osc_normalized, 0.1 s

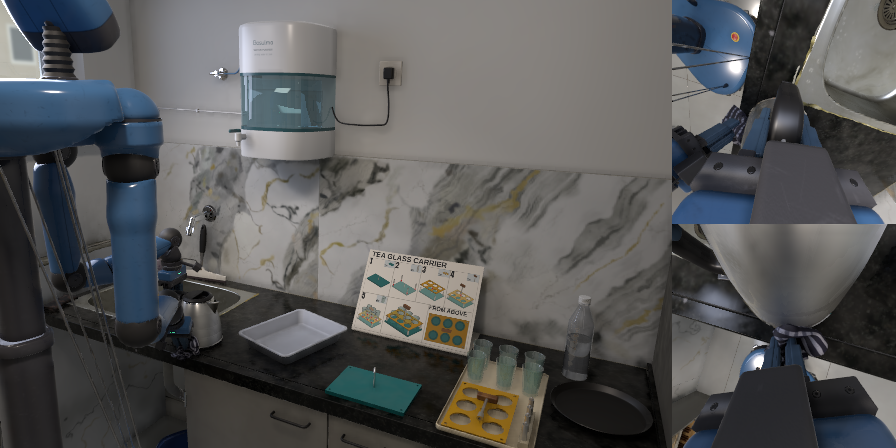R 348 70 40, 40 35 -85, 66 -75 0, 10. L 402 196 128, 1 0 -100, 91 42 1, 39. Base. Camera -464 -1306 810, 72 65 -23, 67 -74 2

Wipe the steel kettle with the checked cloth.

[0.016, 0.011, 0.129, 0.037, -0.031, -0.016, 0.88, -0.015, -0.011, 0.000, -0.004, 0.001, 0.063, 0.39, 0.000, 0.000, 0.000]
